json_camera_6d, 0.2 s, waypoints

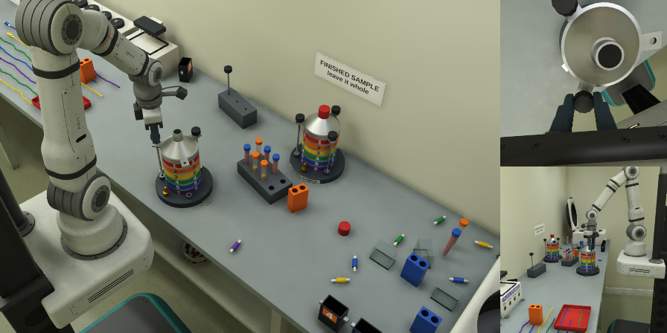R -269 -89 1468, -2 68 73, 24 71 -66, 25. Base. Camera 1203, 0 -69 -72
{"arm": {"position": [-0.269, -0.089, 1.468], "rotation": [0.971, -0.159, 0.178, 0.238, 0.713, -0.660], "gripper": 0.025}, "base": [0.000, 0.000, 0.000]}

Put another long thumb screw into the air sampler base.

{"arm": {"position": [-0.269, -0.082, 1.473], "rotation": [0.971, -0.159, 0.178, 0.238, 0.713, -0.660], "gripper": 0.000}, "base": [0.000, 0.000, 0.000]}
